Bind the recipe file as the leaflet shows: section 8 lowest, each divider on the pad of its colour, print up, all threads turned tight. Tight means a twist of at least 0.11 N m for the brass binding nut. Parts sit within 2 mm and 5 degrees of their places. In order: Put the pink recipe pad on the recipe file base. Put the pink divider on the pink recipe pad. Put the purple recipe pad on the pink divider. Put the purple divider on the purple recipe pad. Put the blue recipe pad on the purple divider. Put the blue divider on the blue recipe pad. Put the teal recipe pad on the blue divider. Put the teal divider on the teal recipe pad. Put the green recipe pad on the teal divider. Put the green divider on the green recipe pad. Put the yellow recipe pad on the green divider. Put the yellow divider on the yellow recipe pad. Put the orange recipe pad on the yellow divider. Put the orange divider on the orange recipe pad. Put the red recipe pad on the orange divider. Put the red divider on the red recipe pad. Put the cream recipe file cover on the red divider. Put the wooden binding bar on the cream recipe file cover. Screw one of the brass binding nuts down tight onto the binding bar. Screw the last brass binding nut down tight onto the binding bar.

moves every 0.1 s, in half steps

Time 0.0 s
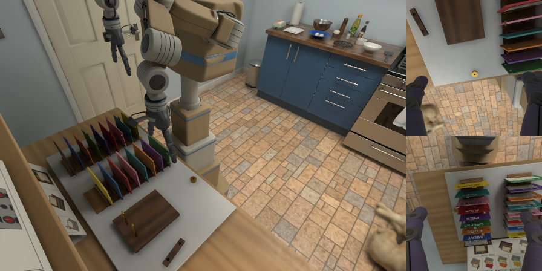C542 R417594461500600500561500421126t500426646i500574647e408516515 L469618370500600500439500579126t500575646i500426647e466529421

R500498504 L500496504
Rt500498499i500503499
Rt500490494i500510495
Rt500481488i500520489
Rt500477483i500524484
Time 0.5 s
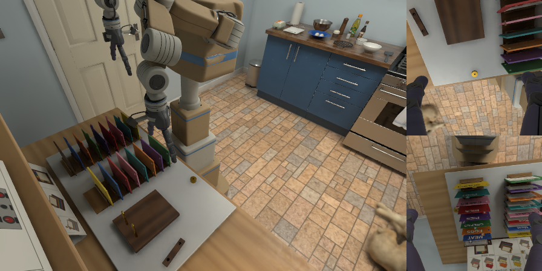C542 R417594461500600500561500421126t500411638i500587640e408516515 L469618370500600500439500579126t500575646i500426647e466529421

Rt500482486i500519486
Rt500491491
Rt500497497
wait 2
L501498503
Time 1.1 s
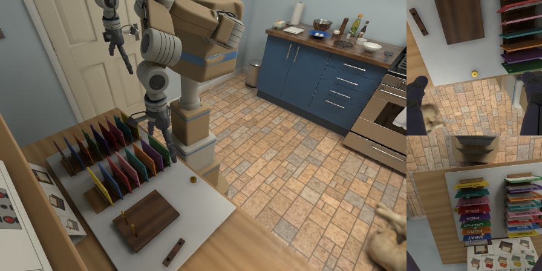C542 R417594461500600500561500421126t500398626i500601630e408516515 L469618370500600500439500579126t500575646i500426647e466529421

L503498497497498501500
L507498488493492501500
L510496476488488502500e497518492
L511496463485484505500e493526491
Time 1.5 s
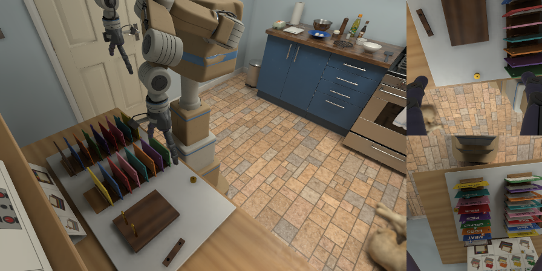C542 R417594461500600500561500421126t500398626i500601630e408516515 L470618366499600496435503576126t500575646i500426647e465530421

L513496453481480505500e494530489
L517492442476478505500e494532489
L517486436473476508500e494538489
L516478429469476511500e491546490
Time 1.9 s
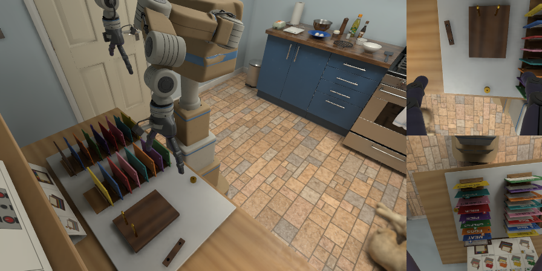C542 R417594460500600500561500421126t500398626i500601630e408516515 L473617353497598480424511564126t500575646i500426647e464536419

L513472425467476512500e491552490
L507464425464478515500e493552491
L498456426460482518500e491560496
L487448430460486518500e492564499
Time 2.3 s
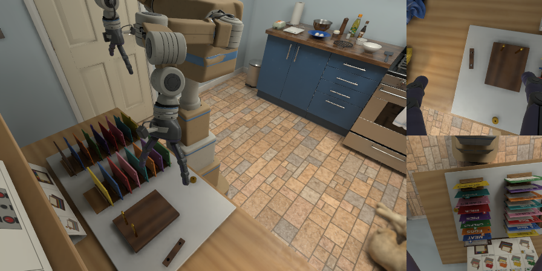C542 R417594461500600500561500421126t500398626i500601630e408516515 L475610335492589455413516547126t500575646i500426647e462547417

Re503502497 L480444438463490517500e494570498
Re503502497 L479448450464492514500e498578499
L485452457465490505500e500582504
L495460464468488494500e507590505
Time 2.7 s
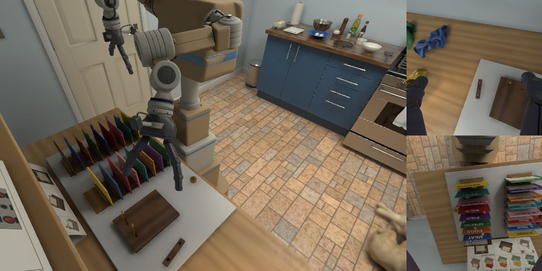C542 R417594461500600500561500421126t500398626i500601630e408516515 L471599323490574434408519535126t500575646i500426647e462562417

L505466467466482482500e515598506
L509468471461478473500e520600510
L500464478455480469500e527600513
L476462490446486467500e535602521
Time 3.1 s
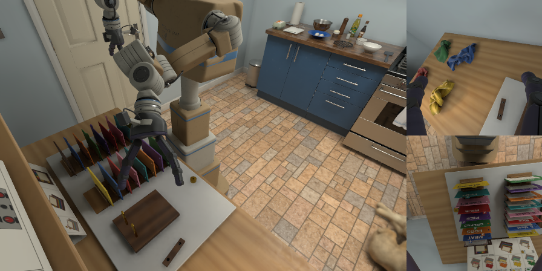C542 R417594461500600500561500421126t500398626i500601630e408516515 L472592315512554417410542515126t500575646i500426647e466582419

L446464504440496473500e541600525
L415466517436510478500e551596523
L394454526434526482500e560584511
L387424529431540483500e571564486
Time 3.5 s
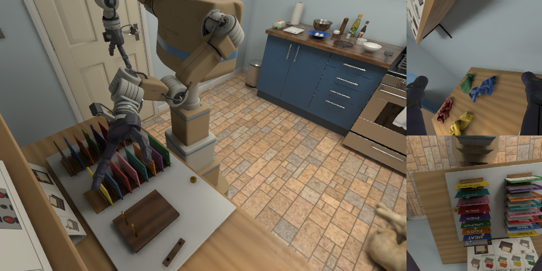C542 R417594461500600500561500421126t500398626i500601630e408516515 L455583317513512402419559497126t500575646i500426647e476601423

L387384529427550479500e582542451
L396360533430554470500e587514425
L412366540438550462500e587490412
L425390547445544456500e590472411
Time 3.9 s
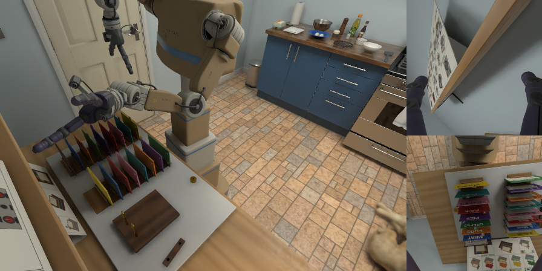C542 R417594460500600500561500421126t500398626i500601630e408516515 L432557323475467409431572492126t500575646i500426647e493606410

L436430552452536453500e586464421
L444466553461532447500e587458430
L454502548467528443500e587456440
L469528539472524446500e583452450
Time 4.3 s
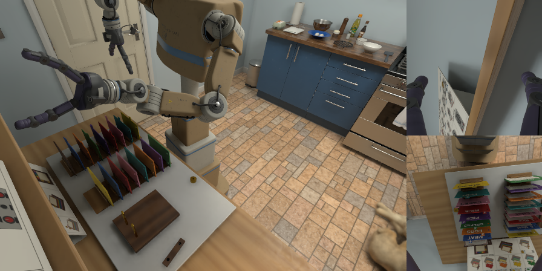C542 R417594461500600500561500421126t500398626i500601630e408516515 L419551333442461428460590483126t500575646i500426647e510598396

L484550528480518449500e577454460
L499562519484512450500e569454468
L511570511487510452500e564454474
L519570506492508456500e558458480
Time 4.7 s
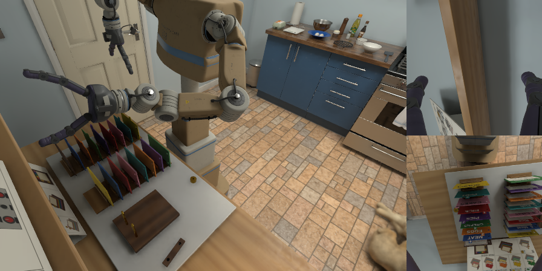C542 R417594461500600500561500421126t500398626i500601630e407516515 L417566337425478438492596475126t500575646i500426647e526589390

L525564502496504462500e547464487
L529556499496502466500e539468490
L527546498498500473500e528476494
L524538499499500480500e523482496
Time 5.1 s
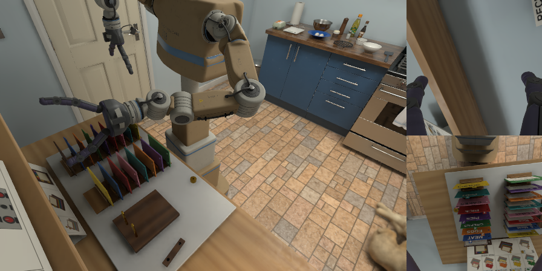C542 R417594461500600500561500421126t500398626i500601630e407516515 L423579336421495440515595473126t500575646i500426647e535583388

L517524500499500487500e514486497
L510512502499500491500
hold
hold
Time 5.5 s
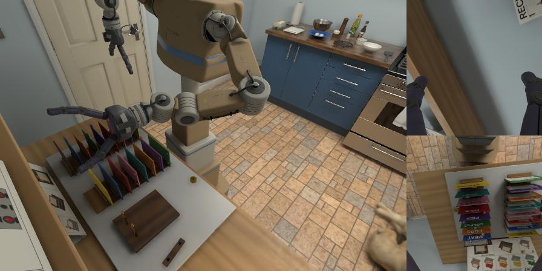C542 R417594461500600500561500421126t500398626i500601630e407516515 L425584335420501439522594472126t500575646i500426647e538581387

hold
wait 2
L501494507
L501492509
hold
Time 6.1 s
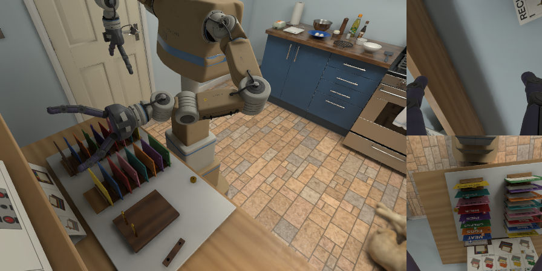C542 R417594461500600500561500421126t500398626i500601630e407516515 L425583336420501439522594473126t500575646i500426647e538580387

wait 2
L500496504498500499500
L492500510495502496500
L477504519489506489500
L462510530482512482500
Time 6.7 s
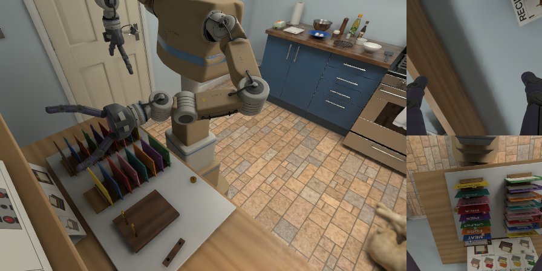C542 R417594461500600500561500421126t500398626i500601630e407516515 L423584337419501441525592469126t500575646i500426647e536581387

L446516543472518473500
L430520556463524468500
L416524569453530461500
L405524585444536458500e431490496
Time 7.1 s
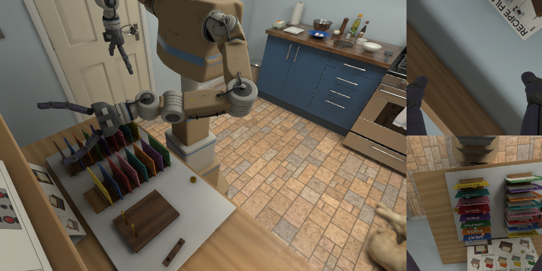C542 R417594461500600500561500421126t500398626i500601630e407516515 L408589348411507454536572441126t500575646i500426647e527582387

L402522598434542456500e424482497
L401520611423548456500e416478500
L399520625410556455500e408468504
L406518630401562456500
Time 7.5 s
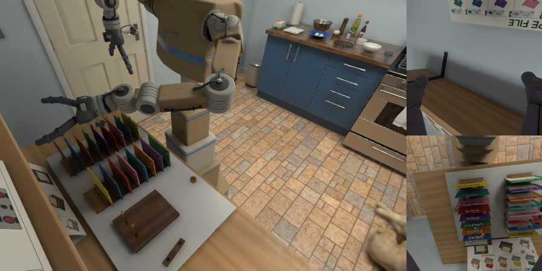C542 R417595461500600500561500421126t500398626i500601630e408516515 L386595371404519479524517405126t500575646i500426647e510578386

L419516631394566459500
L435514623391568464500
L448510613384572466500
L465508592385572470500
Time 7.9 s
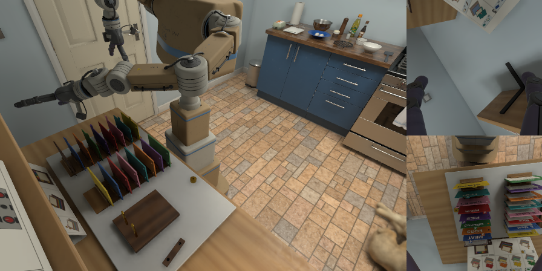C542 R417594461500600500561500421126t500398626i500601630e408516515 L370599397408539503472442424126t500575646i500426647e491565390

L475502576382574471500e421420546
L486496555386572473500e427424552
L496488535391568471500e437422559
L508482518398566469500
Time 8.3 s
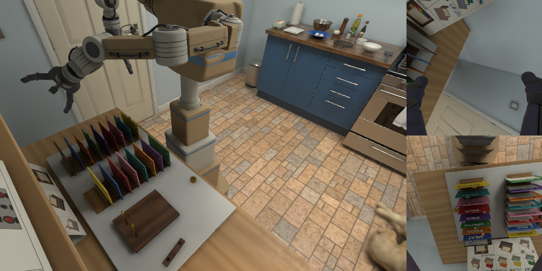C542 R417594461500600500561500421126t500398626i500601630e408516515 L367600408422562506438422511126t500575646i500426647e477548400

L520478508404562461500
L533470503419550456500
L545464501433538453500e457438590
L549462501448522457500
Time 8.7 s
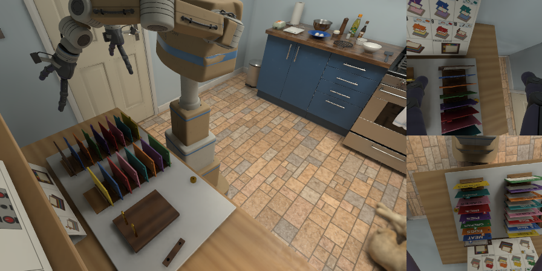C542 R417594461500600500561500421126t500398626i500601630e408516515 L374595408444582488439469573126t500575646i500426647e468531416

L547464502464512466500
L540466501474506474500
L529474503484502481500
L518484503492500488500
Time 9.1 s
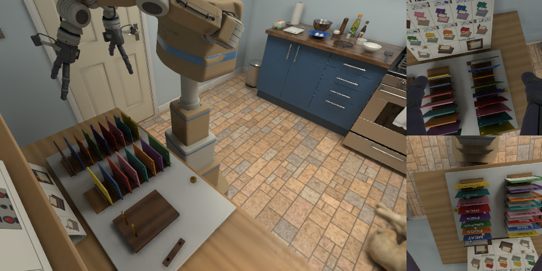C542 R417594461500600500561500421126t500398626i500601630e408516515 L382588407460588473440497580126t500575646i500426647e465524427

L509494504495500496500
hold
hold
hold
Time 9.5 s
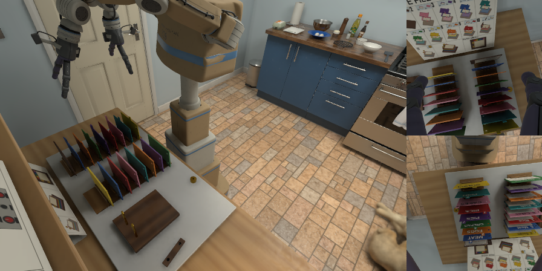C542 R417594461500600500561500421126t500398626i500601630e408516515 L383588407462588471440500580126t500575646i500426647e465523429

L503498503
hold
B499505501
B498514504
B498524507
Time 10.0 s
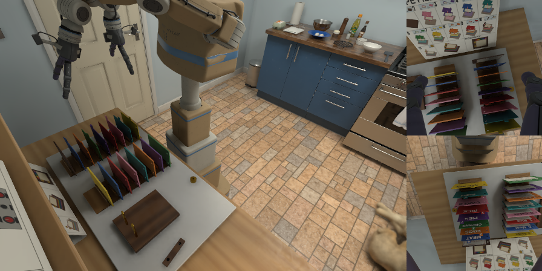C542 R419594459500600500561500421126t500398626i500601630e410516513 L385588405462588471439501580126t500575646i500426647e467523427

B497533509
B495542512
B494548514
B493555515
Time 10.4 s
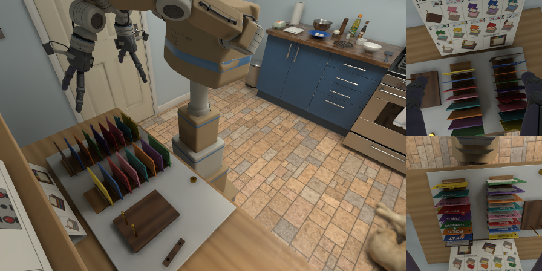C542 R435594442500600500564500423126t500398626i500601630e422516498 L403588387463588469436500577126t500575646i500426647e482523414

B493560516
B493561517
B493560517
B493559516
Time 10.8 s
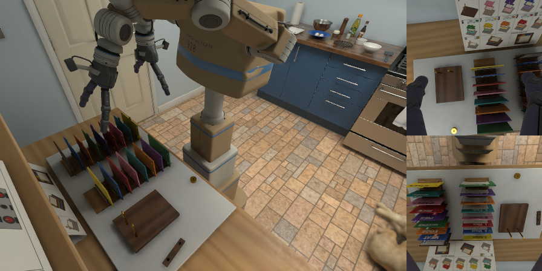C542 R457594421500600500568500427126t500398626i500601630e440516477 L428588364464588468433500574126t500575646i500426647e504523396

B493558516
B494553515
B495546513
B495538511
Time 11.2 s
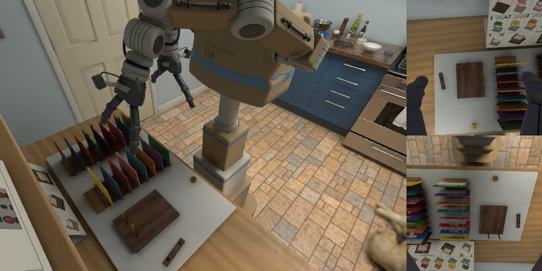C542 R476594404500600500571501429126t500398626i500601630e458516459 L450588346465588466430500571126t500575646i500426647e525523380

B496529508
B498519505
B499509502
hold
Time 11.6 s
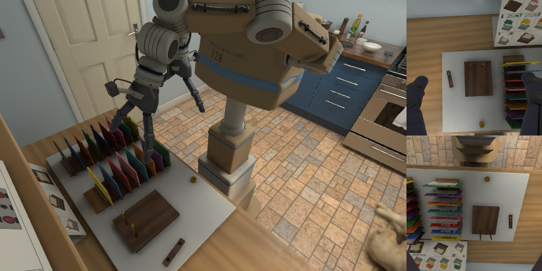C542 R482594399500600500572500430126t500398626i500601630e464516452 L456588341466588466429500570126t500575646i500426647e533524375

R500498506
hold
hold
hold
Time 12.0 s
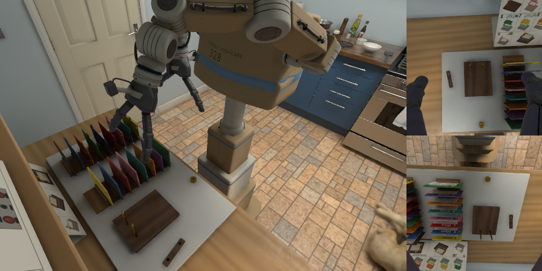C542 R482594400500600500572500430126t500398626i500601630e465516452 L456588342466588466429500570126t500575646i500426647e534523375

hold
hold
hold
hold
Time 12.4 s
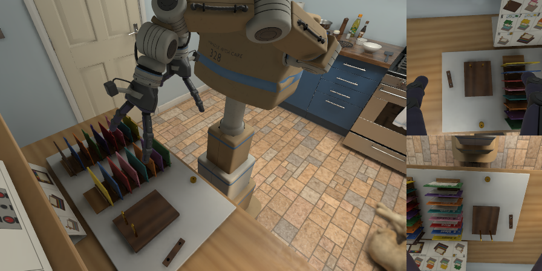C542 R482594400500600500572500430126t500398626i500601630e465516452 L456588342466588466429500570126t500575646i500426647e534523375

Re497512492
Re494520489
R498500504499496502500t500505504i500494503e494520489 L503506503t500498501i500503501
R493502501500486504500e499514491 L500522504t500494502i500509503
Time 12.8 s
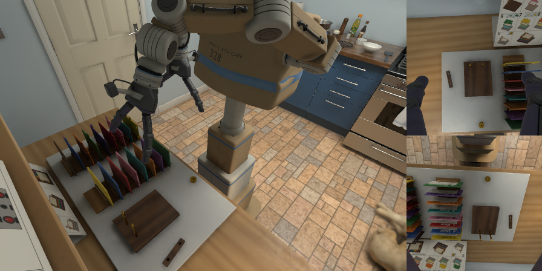C542 R481595400499600500573500432126t500401628i500597632e464519451 L456589342466588466429500570126t500573647i500427647e534524375

R483504500501470507500i500494503 L498542506t500498501i500503501
R473508498500454511500t500504503i500499500 L496562505t500496501i500506502
R462512498500438515500t500505503i500495503 L498566506t500501499i500498499
R456514497501428518500t500505504i500499501 L497550507t500498500i500504501
